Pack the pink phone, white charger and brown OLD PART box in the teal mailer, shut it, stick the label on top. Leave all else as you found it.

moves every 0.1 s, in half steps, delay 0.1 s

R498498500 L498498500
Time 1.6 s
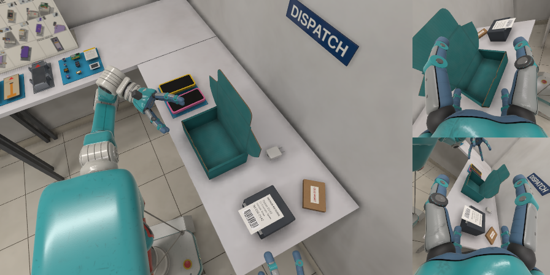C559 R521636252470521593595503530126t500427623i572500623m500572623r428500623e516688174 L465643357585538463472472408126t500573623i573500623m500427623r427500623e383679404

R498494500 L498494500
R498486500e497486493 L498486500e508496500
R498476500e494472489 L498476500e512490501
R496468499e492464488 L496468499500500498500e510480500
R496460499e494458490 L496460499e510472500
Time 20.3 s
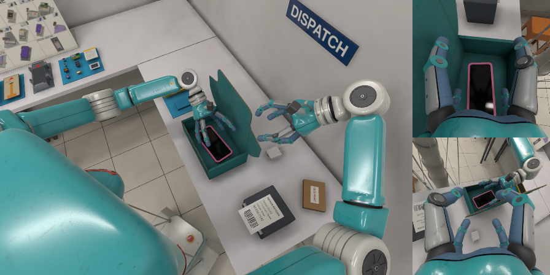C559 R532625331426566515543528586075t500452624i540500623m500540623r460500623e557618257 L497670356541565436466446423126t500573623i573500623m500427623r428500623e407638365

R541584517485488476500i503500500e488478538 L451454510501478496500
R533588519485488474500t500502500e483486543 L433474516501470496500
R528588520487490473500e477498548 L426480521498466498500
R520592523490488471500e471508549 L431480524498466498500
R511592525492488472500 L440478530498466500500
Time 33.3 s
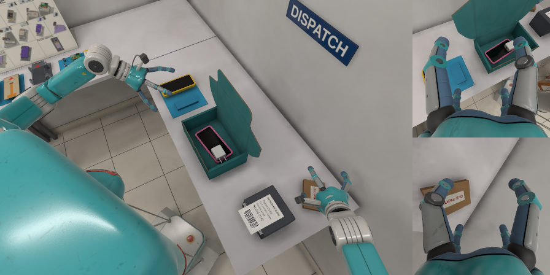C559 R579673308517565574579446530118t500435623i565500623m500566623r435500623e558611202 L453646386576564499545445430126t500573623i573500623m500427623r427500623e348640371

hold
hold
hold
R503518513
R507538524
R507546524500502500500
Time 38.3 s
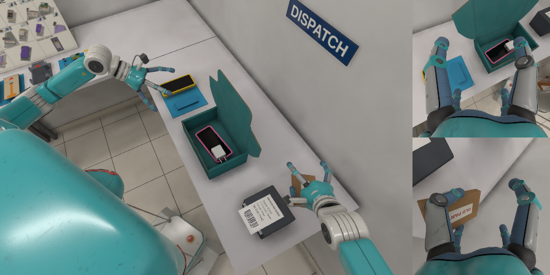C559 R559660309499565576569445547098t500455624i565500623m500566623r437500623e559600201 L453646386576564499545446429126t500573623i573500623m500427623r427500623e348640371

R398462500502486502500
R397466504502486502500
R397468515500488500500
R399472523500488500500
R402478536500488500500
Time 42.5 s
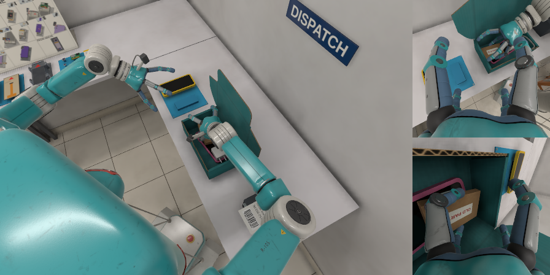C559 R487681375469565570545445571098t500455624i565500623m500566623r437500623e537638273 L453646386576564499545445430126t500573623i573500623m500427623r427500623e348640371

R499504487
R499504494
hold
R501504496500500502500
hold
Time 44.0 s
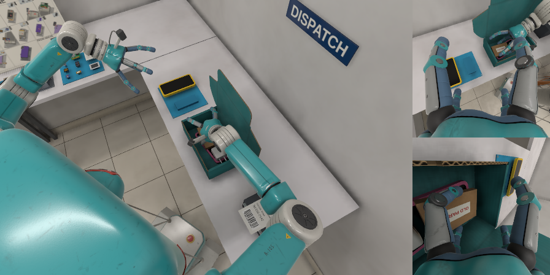C559 R487679372466564568543446572105t500451624i568500623m500569623r433500623e540637271 L439631396577564503549445432126t500573623i573500623m500427623r427500623e338630372

R503420488t500488499
R500406480500502498500t500492499e527456498
R490404471498504498500t500495499e525456497
R475412456498506500500e520468494
R463428443500508500500t500498500
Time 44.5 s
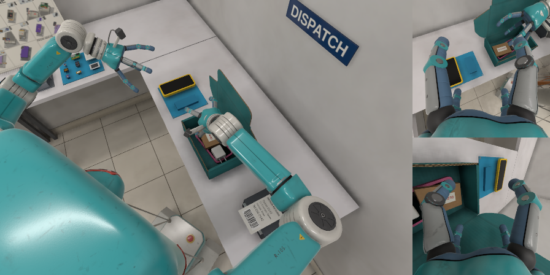C559 R487658368468565569544446572115t500437624i565500623m500565623r435500623e546627271 L439631396576564504549446432126t500573623i573500623m500427623r427500623e337630372

R467448452
R478464471500504500500t500499500
R487476485
R491486492
hold
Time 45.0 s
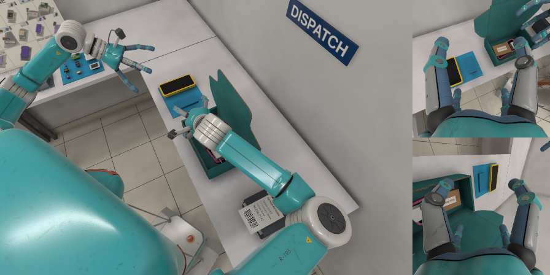C559 R480646357471565570547446569117t500435624i565500623m500565623r435500623e547624270 L439631396576564504549446432126t500573623i573500623m500427623r427500623e337630372

hold
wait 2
B500500499
B499500491
B496500476
B494500458
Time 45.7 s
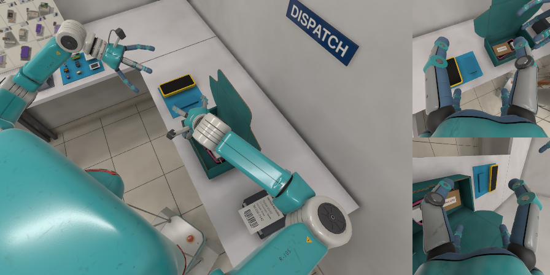C559 R480645357471565570547446570117t500435623i565500623m500565623r435500623e547624270 L439631396576564504549446432126t500573623i573500623m500427623r427500623e338630373

R499496494502502500500 L499494494 B492499445
L502498498 B491497438
L504500501 B491496431
R500498500 B491494430
B492492436
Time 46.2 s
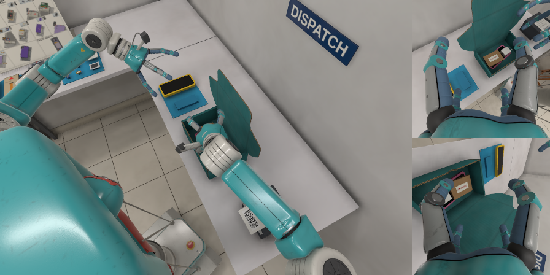C559 R493645342486564575560445558117t500435623i565500623m500565623r435500623e543624244 L460631388576564489535446424126t500573623i573500623m500427623r427500623e356630385

B493490445
B494489460
B496487478
L496498501
R498498502500498500500 L496496501
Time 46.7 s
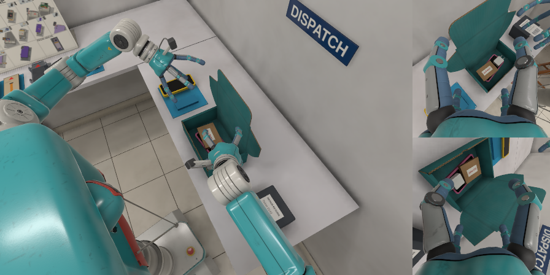C559 R503645329497564577568445548117t500435623i565500623m500565623r435500623e536624225 L478631380573564478523446419126t500573623i573500623m500427623r427500623e374630393

L494496499500500500500
R496496499500500500500
hold
hold
hold
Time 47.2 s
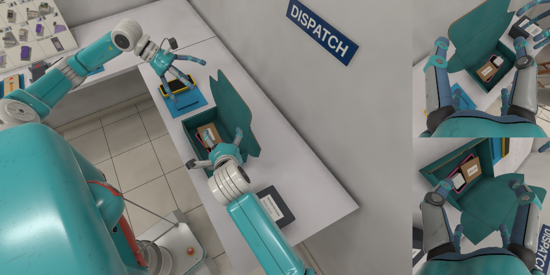C559 R503645329497564576568446549117t500435623i565500623m500565623r435500623e536624225 L478631380573565477523446419126t500573623i573500623m500427623r427500623e374630393

R499478506505510505500t500503500i497500500m500496500r504500500 L501504523507504497500t500496500i496500500m500504500r503500500 B500500500
R501460515510522508500t500512500i489500500m500488500r512500500 L506512550515508497500t500488500i488500500m500513500r512500500
R504452521512528511500i489500500m500488500r512500500 L507522579521512496500t500488500i488500500
R500446520514528513500t500509500i489500500m500488500r512500500 L503526593526514493500t500490500i489500500m500512500r510500499
R499440522515528514500t500505500i489500500m500488500r512500500 L499528600528514492500t500494500i489500500m500512500r510500499
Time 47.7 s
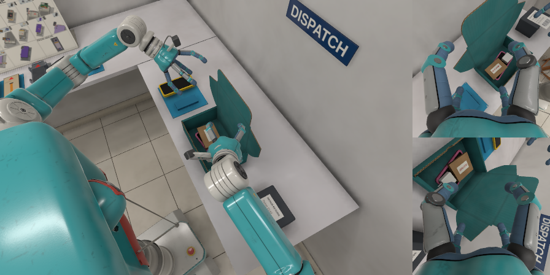C559 R504640332502561579575447538103t500442624i558500623m500558623r442500623e535626228 L479633388573565479519452414115t500565624i565500624m500436623r435500624e375629393

R504440528515528516500t500504500i489500500m500488500r512500500 L500534604528512492500t500495500i489500500m500512500r511500500
R510444531515528516500t500505500i489500500m500488500r512500500 L505538601530512492500t500495500i489500500m500512500r512500500
R512444531517528516500t500507500i494500500m500495500r505500500e486496538 L510540594532510493500t500494500i489500500m500512500r512500500
R512446531517526516500t500508500i495500500m500495500r505500500 L529542576534508493500t500493500i489500500m500511500r512500500
R515450534517526516500t500508500i496500500 L547546555534506495500t500492500i495500500m500505500r505500500
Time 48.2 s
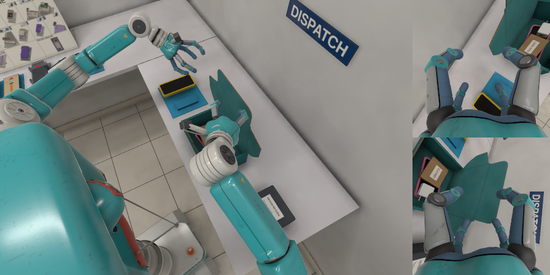C559 R505623340517549585590457507075t500452624i542500623m500540623r459500623e531626238 L479644418575565489504478402085t500553624i547500624m500455623r453500623e377630393

R518456539517526516500t500501499i493500499m500493499r507500499 L549534527527502498500t500491500i495500500m500504500r505500500
R520458541519526516500t500511497i479500495m500481495r520500495 L541520507519500498500t500491500i496500500r504500500
R518462539519526514500t500503499i496500499m500497499r503500499 L525508497t500499499i494500499m500506499r506500499
R520466541519526514500t500502500i505500501m500505501r494500501 L511502496504500499500t500489498i479500495m500519495r520500495
R523472544519526514500t500498501e474498537 L505500497t500497499i496500499m500504499r504500499
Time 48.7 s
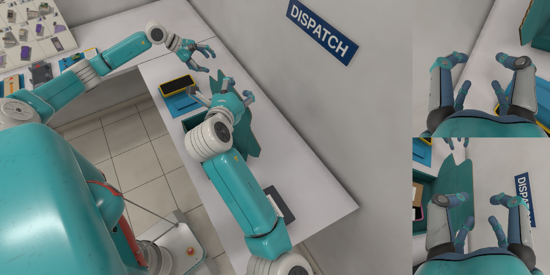C559 R511611351531539587594473478051t500464622i528500621m500528621r473500621e525626249 L490653426577564500501499400066t500541623i538500623m500463623r462500623e387632392

R523476544520526512500e474498535 L500498498t500487498i488500497m500511497r512500497
R524480542520526512500e469500538 Lt500501501i510500502m500490502r490500502
R522482542520526512500e465500538
R517486536518522510500e469498532
R513490527515518507500e476496526 Lm500495501
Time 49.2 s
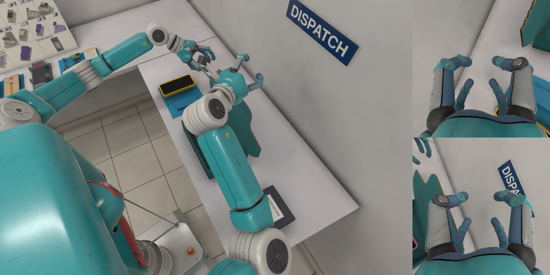C559 R518605363548528583588492453062t500462623i537500623m500537623r462500623e516626259 L491653426577564501501500400055t500535623i533500623m500467622r467500622e387633392

R509494516509512504500 Lt500501500
R505494507503506503500
R500496502502502500500
R498496500
hold
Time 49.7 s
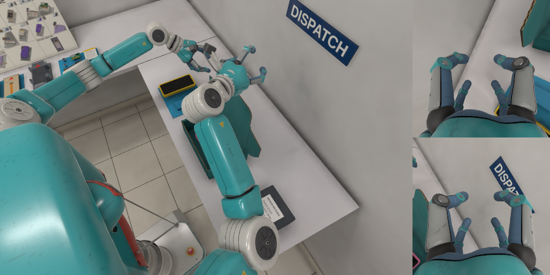C559 R520604367554524580583500444062t500462623i538500623m500537623r462500623e513625263 L491653426577564501501500400062t500538623i537500623m500462623r462500623e387633392

hold
R498518500500502500500
R496536501
R494538501500502500500
R494526499
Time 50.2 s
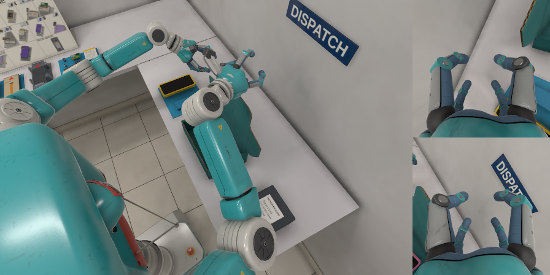C559 R520608368555524580582500443062t500462623i538500623m500537623r462500623e512627263 L491653426577564501501500400062t500538623i537500623m500462623r462500623e387633392

R489516496
R483514492
R481514492500500502500r494500501
R479514493r491500501e497510497
R477514493r488500501
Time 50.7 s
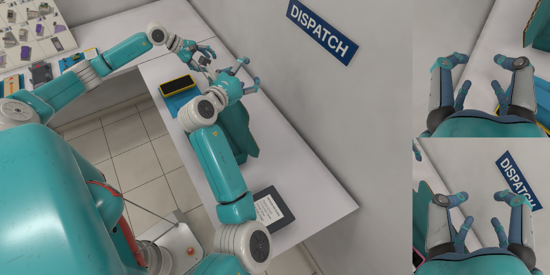C559 R517612366555524580582500443062t500462623i538500623m500537623r470500622e510631262 L491653425577564501501500400062t500538623i537500623m500462623r462500623e387633392

R475516493r486500501
R475520493r484500501
R475524493r483500501
R475530493r481500501
R477536493r479500501
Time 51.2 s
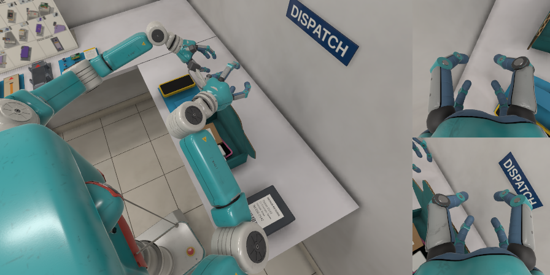C559 R510613363555525580582500443062t500462623i538500623m500537623r471500622e509633262 L491653425577564501501500400062t500538623i537500623m500462623r462500623e387633392

R475542493r477500500e490526490
R477548493r476500500e490528488
R479544491r481500499e491528486
R480542490
R486542491r495500499
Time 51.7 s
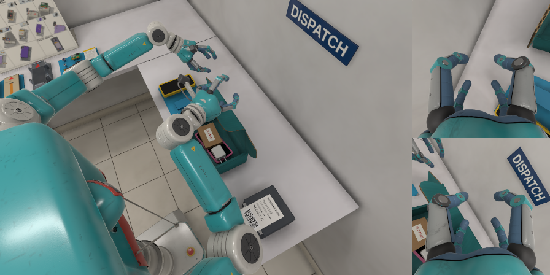C559 R504621360555526579582500443062t500462623i538500623m500537623r454500623e506639260 L491653426577564500501500400062t500538623i537500623m500462623r462500623e387633392

R493546494r499500499
R500546498r499500500
R502540500r499500500
R502528500r499500501e502508492
R504518501r495500501
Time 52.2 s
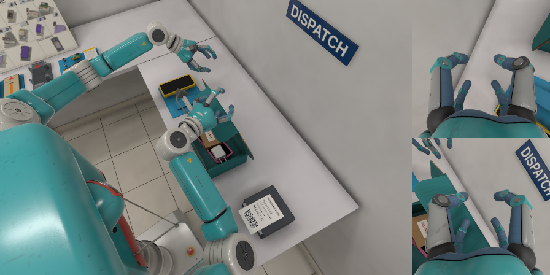C559 R501632359555524580582501443062t500462623i538500623m500537623r461500622e504645256 L491653425577564501501500400062t500538623i537500623m500462623r462500623e387633392

Rr492500502
hold
Rr488500502
Rr487500502
R498504500r486500502
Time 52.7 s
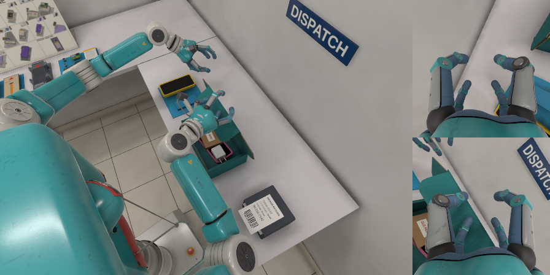C559 R501634359555524580582500443062t500462623i538500623m500537623r467500623e504645256 L491653425577564501501500400062t500538623i537500623m500462623r462500623e387633392

R487494493r485500501
R477480483r484500501
R477462475
R482448468e507488506
R490440459496500501500r496500500e516484503
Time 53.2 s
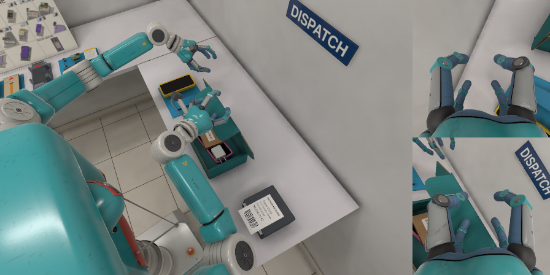C559 R498630356555524580582500443062t500462623i538500623m500537623r456500624e503645256 L491653426577564500501500400062t500538623i537500623m500462623r462500623e387633392

R501442447491498504500r501500500e519486496
R519464430488498508500r505500500e527498477
R536492418486500509500r508500499e534510454
R549514414484500509500r508500499e535520440
R554526420484500507500e535522434
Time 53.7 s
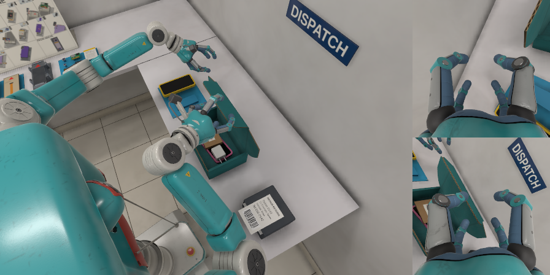C559 R501620339553534578583500444062t500462623i538500623m500537623r457500624e510644252 L491653426577564500501500400062t500538623i537500623m500462623r462500623e387633392

R556536428484502507500e532524429
R559542435484502507500e526522426
R564548442486502507500e520520425
R566554451486504507500e516518426
R568558459486506509500e512512433
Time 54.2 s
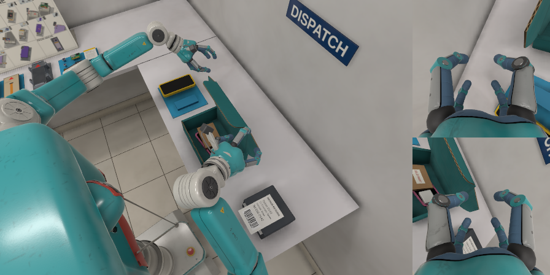C559 R515630322551547572582497443062t500462623i538500623m500537623r462500623e518650232 L491653426577564500501500400062t500538623i537500623m500462623r462500623e387633392

R570560470485506511500
R569562482487506512500
R565558492491508512500
R552544497494508509500
R535528499497506505500
